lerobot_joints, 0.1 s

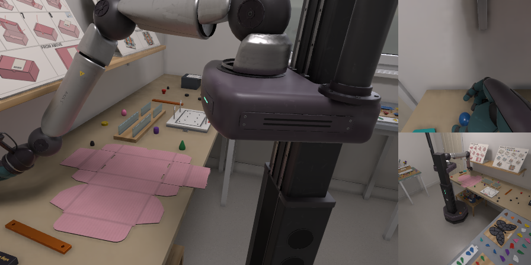R joints 31 96 30 68 138 24 -136, 702 -2 818, 32 63 -71, 89 -46 -1, 32, tips 15 14 124, 15 79 125, 6 44 74, -10 40 66, -21 39 59. Torso joints 871. Base. Camera 218 557 1294, -10 -90 -42, -99 8 7
{"j1.pos": 30.7, "j2.pos": 96.1, "j3.pos": 29.9, "j4.pos": 68.0, "j5.pos": 138.0, "j6.pos": 23.9, "j7.pos": -136.1, "grip.pos": 34, "thumb_x.pos": 14.9, "thumb_y.pos": 13.9, "thumb_z.pos": 124.3, "index_x.pos": 15.2, "index_y.pos": 79.2, "index_z.pos": 125.0, "middle_x.pos": 6.0, "middle_y.pos": 43.5, "middle_z.pos": 74.2, "ring_x.pos": -9.6, "ring_y.pos": 40.2, "ring_z.pos": 65.9, "little_x.pos": -20.7, "little_y.pos": 39.2, "little_z.pos": 59.2, "t1.pos": 871.4, "forward.pos": 0.0, "left.pos": 0.0, "turn_left.pos": 0.0}

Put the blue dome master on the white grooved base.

{"j1.pos": 30.7, "j2.pos": 97.9, "j3.pos": 30.0, "j4.pos": 66.2, "j5.pos": 136.3, "j6.pos": 23.9, "j7.pos": -135.3, "grip.pos": 26, "thumb_x.pos": 14.9, "thumb_y.pos": 18.9, "thumb_z.pos": 124.3, "index_x.pos": 15.2, "index_y.pos": 74.3, "index_z.pos": 125.0, "middle_x.pos": 6.0, "middle_y.pos": 43.8, "middle_z.pos": 74.4, "ring_x.pos": -10.3, "ring_y.pos": 40.1, "ring_z.pos": 66.5, "little_x.pos": -20.4, "little_y.pos": 39.2, "little_z.pos": 59.2, "t1.pos": 871.3, "forward.pos": 0.0, "left.pos": 0.0, "turn_left.pos": 0.0}
